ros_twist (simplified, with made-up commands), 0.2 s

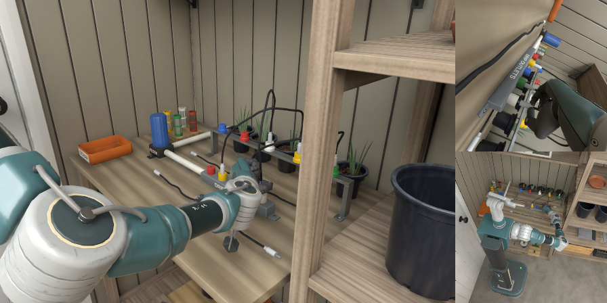R 622 -252 84, 97 4 -26, -3 100 2, 0, tips 17 37 106, 19 54 108, 6 43 67, -10 40 60, -21 40 54. Base. Camera 112 -748 480, 57 71 -41, 78 -63 -2

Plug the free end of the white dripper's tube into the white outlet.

twist: {linear: {x: 0.003, y: -0.009, z: -0.018}, angular: {x: 0.00, y: 0.00, z: 0.00}}
gripper: {position: 0.000}
thumb: {thumb_x: 0.000, thumb_y: 0.010, thumb_z: -0.015}
index: {index_x: 0.005, index_y: -0.009, index_z: -0.020}
middle: {middle_x: 0.000, middle_y: 0.000, middle_z: -0.009}
ring: {ring_x: 0.000, ring_y: 0.005, ring_z: -0.009}
little: {little_x: -0.001, little_y: 0.006, little_z: -0.010}
cmd_vel: {linear: {x: 0.000, y: 0.000}, angular: {z: 0.00}}
